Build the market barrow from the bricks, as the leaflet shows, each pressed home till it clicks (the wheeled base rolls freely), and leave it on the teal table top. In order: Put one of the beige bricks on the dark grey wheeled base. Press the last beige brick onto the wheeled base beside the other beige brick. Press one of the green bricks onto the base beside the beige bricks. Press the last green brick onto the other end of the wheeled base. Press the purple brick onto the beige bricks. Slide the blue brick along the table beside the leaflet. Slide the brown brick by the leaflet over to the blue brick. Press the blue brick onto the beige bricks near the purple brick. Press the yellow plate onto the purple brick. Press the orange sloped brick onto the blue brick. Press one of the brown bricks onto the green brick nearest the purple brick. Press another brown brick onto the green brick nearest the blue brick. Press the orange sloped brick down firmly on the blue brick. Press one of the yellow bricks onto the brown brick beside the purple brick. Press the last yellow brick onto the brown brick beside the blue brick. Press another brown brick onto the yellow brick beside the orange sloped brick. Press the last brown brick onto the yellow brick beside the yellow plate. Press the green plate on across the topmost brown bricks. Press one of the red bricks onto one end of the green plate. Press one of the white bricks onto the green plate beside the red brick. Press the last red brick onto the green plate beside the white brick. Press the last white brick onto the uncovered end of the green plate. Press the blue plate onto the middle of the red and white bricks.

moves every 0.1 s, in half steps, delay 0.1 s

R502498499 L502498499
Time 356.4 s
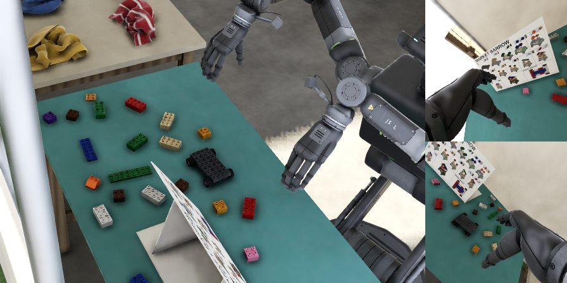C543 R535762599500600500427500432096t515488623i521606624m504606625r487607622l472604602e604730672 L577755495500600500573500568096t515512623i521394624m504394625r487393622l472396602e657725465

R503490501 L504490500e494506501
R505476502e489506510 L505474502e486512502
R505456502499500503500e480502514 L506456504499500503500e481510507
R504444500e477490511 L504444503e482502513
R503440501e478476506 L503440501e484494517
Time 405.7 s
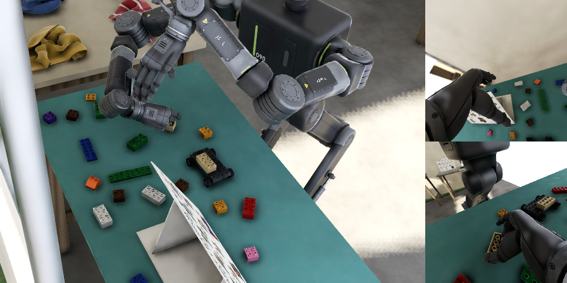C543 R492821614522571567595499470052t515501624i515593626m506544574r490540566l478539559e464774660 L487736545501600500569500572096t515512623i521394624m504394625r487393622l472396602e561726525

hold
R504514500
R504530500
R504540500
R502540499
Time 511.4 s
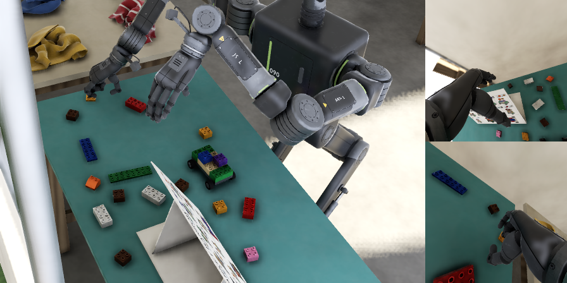C543 R439825638500600500405500469027t516518607i516576608m506544574r490540566l478539560e499744707 L496736528500600500569500572096t515512623i521394624m504394625r487393622l472396602e570727508

R454504538501530502500
R475500521501516502500
hold
hold
hold
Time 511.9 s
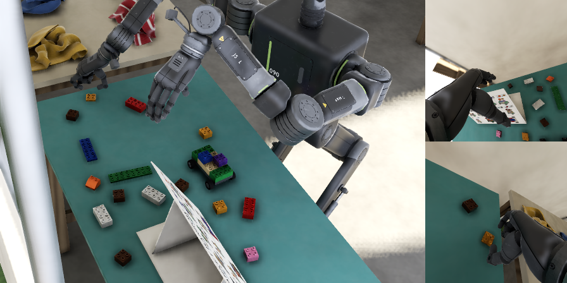C543 R429826646500600500400500491027t516518607i516576608m506544574r490540566l478539560e497744706 L496736528501600500569500572096t515512623i521394624m504394625r487393622l472396602e570727507

R502498499
R502500499
R502514499
R502528499
R502538499
R502540499500502500500
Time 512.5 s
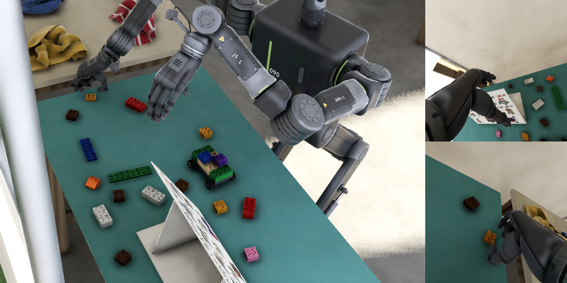C543 R429830646500600500400500490027t516518607i516576608m506544574r490540566l478539560e496744705 L496736528501600500569500572096t515512623i521394624m504394625r487393622l472396602e570727507

R502532499
R502522499t501504499i500497500
R502510499t501506499i500495500
Ri501495500
Ri500495500
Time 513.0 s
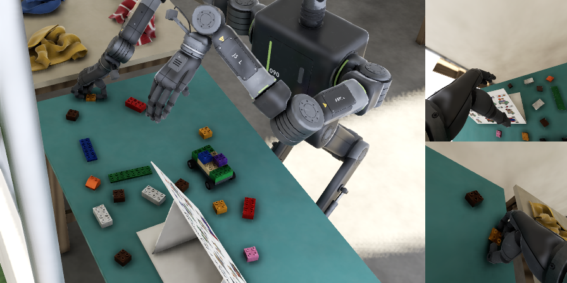C543 R428837646500600500400500491022t517522606i516573607m506544574r490540566l478539560e492744702 L496736528500600500569500572096t515512623i521394624m504394625r487393622l472396602e570727507

Ri500495500
Ri500496500
Rt500502500i500496500
Rt501503501i500500501
Rt500501500i500499500
Rt500503499i500496499m500500497r500500497l501500498
R503500501t500505498i501494498
R503492501m500500497r500500497l501500497
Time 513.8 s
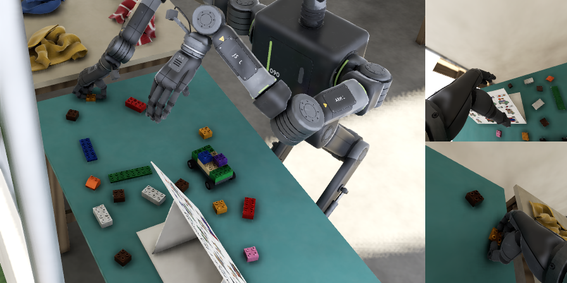C543 R428837646500600500400500491016t517525606i517568607m506544573r490540565l479539559e492745701 L496736528501600500569500572096t515512623i521394624m504394625r487393622l472396602e570727508

R503484501t501506498i501493498m500500497r500500497
R503476501t501507498m500500497r500500497l501500498
R504470498i501492498m500500497r500500497l500500498
R505460496500498500500
R511450486500492500500m500500497r500501497l500500498
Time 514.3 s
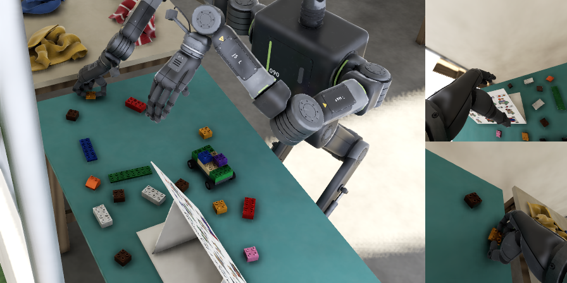C543 R429833646500600500400500491015t517525607i517567607m506544568r490540561l479539555e494744703 L496736528501600500569500572096t515512623i521394624m504394625r487393622l472396602e570727507

R531448458500478500500
R554454428500462500500t500507497m500500497r500501498l500501498
R567464408502452499500
R571474404502450499500m500501498r499501498l500501498
R572482401500450500500
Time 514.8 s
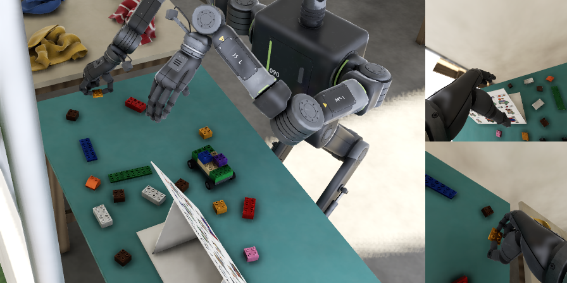C543 R437822634500600500405500469015t517525607i517567608m506544564r490541557l479540553e496743705 L496736528501600500569500572096t515512623i521394624m504394625r487393622l472396602e570727507

R574486400498448501500
R574486400500448500500r500502499l500501499
R575486402499448498500
R579486407499446498500
R584486411499446498500
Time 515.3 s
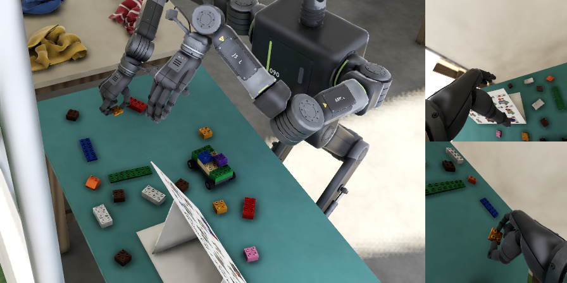C543 R453819612499600501424500434016t517525607i517567608m506545563r490543556l478541551e489744698 L496736528501600500569500572096t515512623i521394624m504394625r487393622l472396602e570727508

R591486417500446500500
R595486421500448500500e460498448
R601486429500446500500e461492446
R604484435497446499500
R608486444499448498500
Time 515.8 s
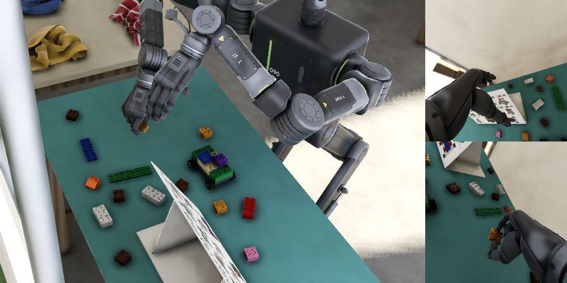C543 R478816588500600501467501406016t517525607i517567608m506545563r490543555l478542551e479744686 L496736528500600500569500572096t515512623i521394624m504394625r487393622l472396602e570726508

R611486449499448498500
R613486455500448500500e466496425
R616486455500448500500e466492414
R617486457500448500500e469492402
R615486458499450498500e474492395
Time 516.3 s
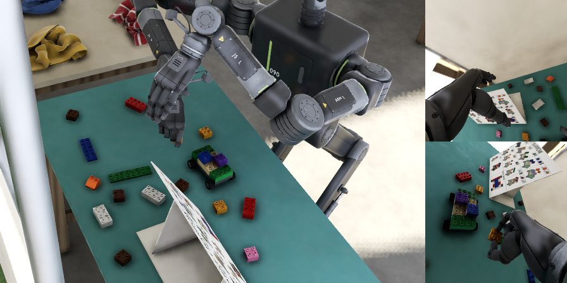C543 R505813576500600501512501401016t517525607i517567608m506545563r490543555l478542551e470743668 L496736528501600500569500572096t515512623i521394624m504394625r487393622l472396602e570726508

R610488461499452498500
R600488463499456498500
R585488468500462500500
R566492475500472500500
R538494486500484500500
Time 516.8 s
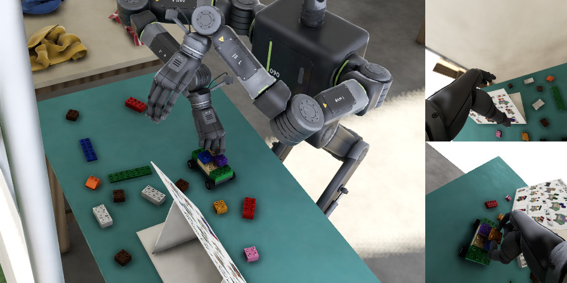C543 R528811567500600500547500412016t517525607i517567608m506545563r490543555l478542551e466741641 L496736528501600500569499572096t515512623i521394624m504394625r487393622l472396602e570726508

hold
hold
hold
hold
R502514499500500491500
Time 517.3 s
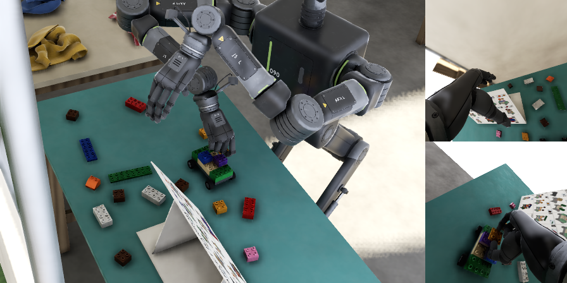C543 R535810564500600501555501417016t517525607i517567608m506545563r490543555l478542551e466741636 L496736528501600500569500572096t515512623i521394624m504394625r487393622l472396602e570726508

R503528501502498486500
R503534501501498488500t499506497i502492496
R503528501
R503520501
R503512501e502502495
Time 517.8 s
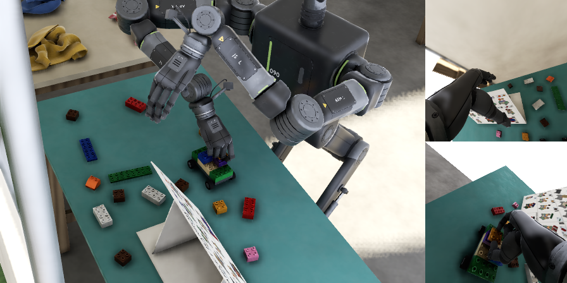C543 R535816564507600501556497417016t517525607i518567608m506545563r490543555l478542551e466745637 L496736528501600500569500572096t515512623i521394624m504394625r487393622l472396602e570726508

R502506499
R502504499
hold
hold
Rt500505499i501494498
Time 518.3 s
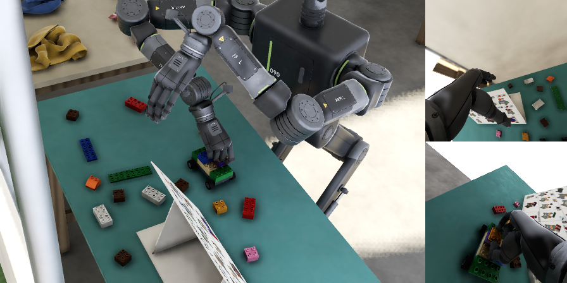C543 R535818564507600501556497417016t517525606i518567608m506545563r490543555l478542551e466745636 L496736528501600500569500572096t515512623i521394624m504394625r487393622l472396602e570726508

Rt500502499i500498499
R502500499t500499500i500501500
Rt500498500
R502498499t500497500i500502500
Rt500497500i500502500
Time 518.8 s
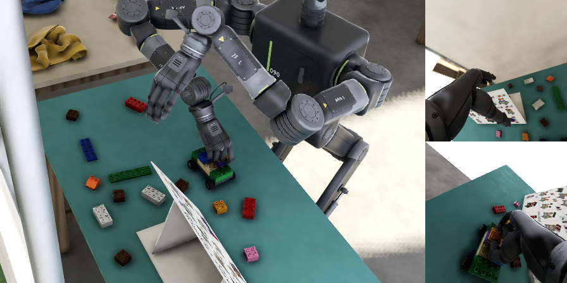C543 R535818564507600501556497417017t517525606i518569608m506545563r490543555l478542551e466746636 L496736528501600500569500572096t515512623i521394624m504394625r487393622l472396602e570726508

Rt499495500i499506500m500500502r500499501l500499501
Rm500499505r500497503
Ri499504500m500498507r500499505l500499504
Rm500499507r500499504l501498505
Rm500500506r500499507l501499506
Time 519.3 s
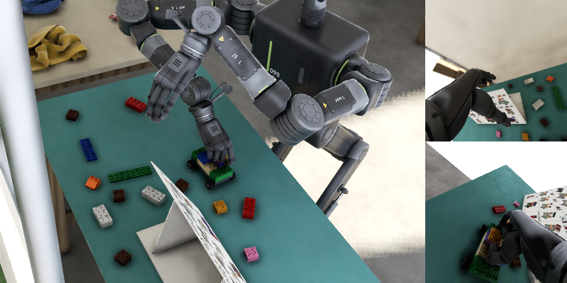C543 R535818564507600501556497417026t516519607i517575608m506544568r490541558l478541552e466745636 L496736528501600500569500572096t515512623i521394624m504394625r487393622l472396602e570726508

Rr500499505
Rr500500504l501499502
Rm500500501r500500502l500500502
R503494501l500500501
R503482501
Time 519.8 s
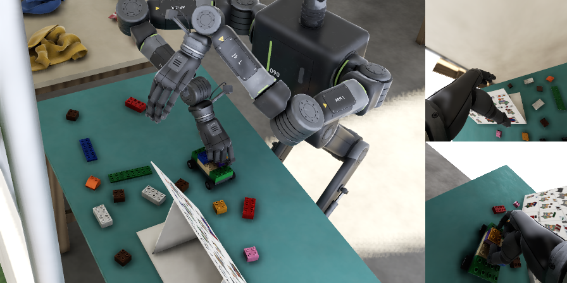C543 R535818564507600501556497417026t516518606i517575608m506544574r490540565l479539559e466745636 L496736528501600500569500572096t515512623i521394624m504394625r487393622l472396602e570726508

R503468501499500498500
R501466502489500492500
R500474504479502484500
R498482505472502478500
R498484505472502478500
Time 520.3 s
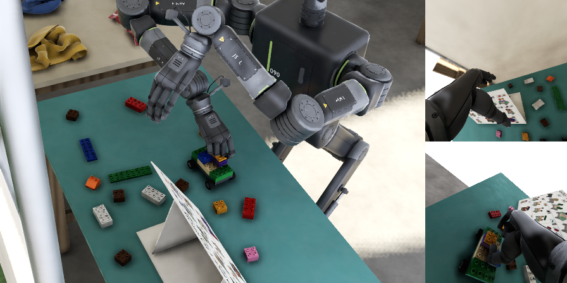C543 R535812564514599492555485418026t516518606i517575608m506543574r490540566l478539559e466744642 L496736528501600500569500572096t515512623i521394624m504394625r487393622l472396602e570726508

R499490503480500485500
R503494501
hold
hold
hold
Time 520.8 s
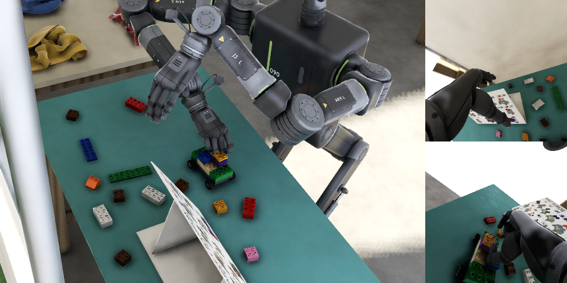C543 R535810564523595480553471420026t516518606i517575608m506543574r490540566l478539559e467746651 L496736528501600500569500572096t515512623i521394624m504394625r487393622l472396602e570726508

hold
hold
R504498503
hold
hold
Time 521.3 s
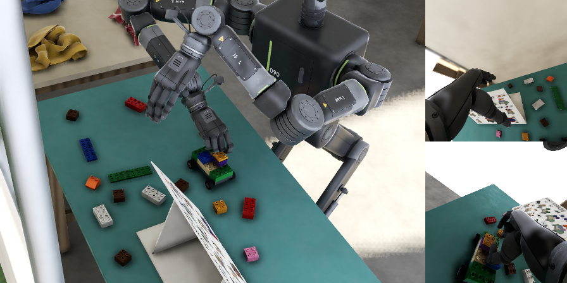C543 R535810565523595481553471420026t516518606i517575608m506543574r490540566l478539559e467746652 L496736528501600500569500572096t515512623i521394624m504394625r487393622l472396602e570726508

hold
Rt504502501i499503502m500500501
Rt526515504i499519507m499499515r500499505l501500501
Rt546535497i502542505m497529545r498509535l500499513
Rt546553482i505556491m497581543r494552553l493521540
Rt523561469i509540487m499601512r492596529l482564537
Rt496552469i509521488m501574485r495587499l481577512
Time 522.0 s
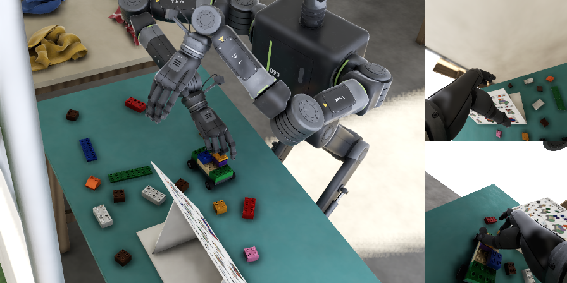C543 R535810565523595481553471420031t563551605i518619613m504574622r488551605l479540579e467746652 L496736528501600500569500572096t515512623i521394624m504394625r487393622l472396602e570726508

Rt486532480i506510491r499547482l487556489
Rt492512492i501502498m500506495l497521488
Rt496495505i494479517m499479513r500494504l499503497
Rt493479513i490446529m499431515r502457516l503479511
Rt482465513i493420522m501404481r505415497l511443508
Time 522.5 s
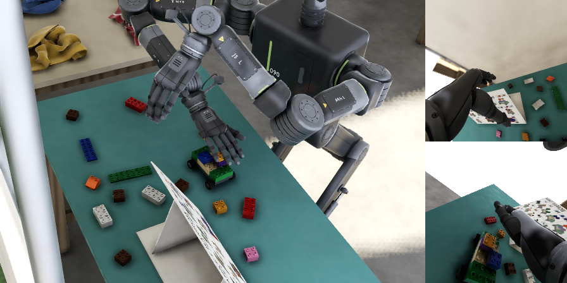C543 R535810565523595481553471420023t560601576i524636605m504642612r483636605l459617591e467746652 L496736528501600500569500572096t515512623i521394624m504394625r487393622l472396602e570726508

Rt471457502i497435508m503426454r506417460l517427478
Rt471464496i501462498m502468456r505452451l513448458
Rt480476494i500488498l509482466
Rt492491496i500498499m500499493l503498487
Rt498498498i500497499m500500497r500500494l501500495
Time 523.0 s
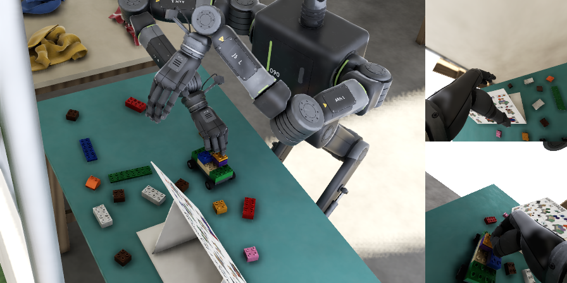C543 R535810565523595481553471420000t525548584i517554626m506543577r490540572l477538565e467746652 L496736528501600500569500572096t515512623i521394624m504394625r487393622l472396602e570726508

R502504499t499499498i500496499
R502514499t499499499
R503522501t499499499
R501524502t499499499i500499500
R502524504
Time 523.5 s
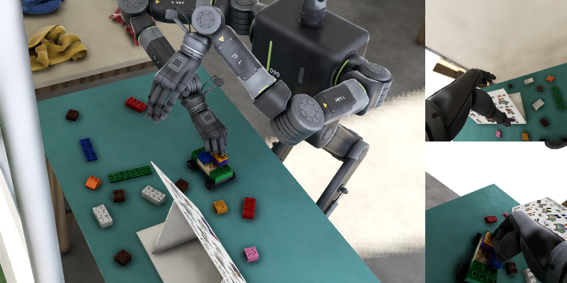C543 R535812565523595480553471420000t522545581i517549625m506543574r490540566l478538560e467748651 L496736528501600500569500572096t515512623i521394624m504394625r487393622l472396602e570726508

R500528504
R499528503
hold
R500518504
R499502503
